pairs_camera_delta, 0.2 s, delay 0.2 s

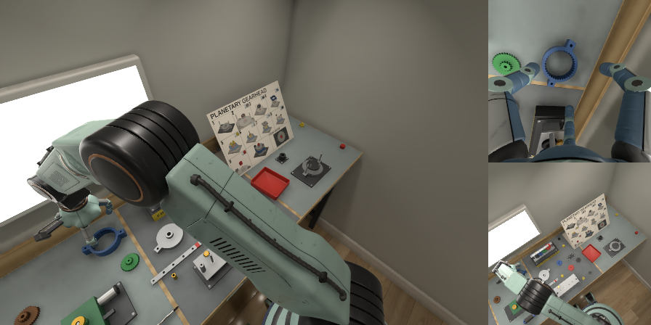R -467 193 643, -26 62 74, -50 -74 44, 101, tips 0 -59 147, 51 29 146, -51 29 147. Base. Head -43 46. Camera 715, 0 -69 -72

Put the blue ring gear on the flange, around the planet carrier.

position x=-10 y=+40 z=+33 rotation rx=-3.6 ry=+10.1 rz=-9.6 grip=+1 thumb thumb_x=+0 thumb_y=+0 thumb_z=+0 index index_x=+0 index_y=+0 index_z=+0 middle middle_x=+0 middle_y=+0 middle_z=+0 | base forward=+0 left=+0 turn_left=+0.0 | head pan=+0.1 tilt=+0.0
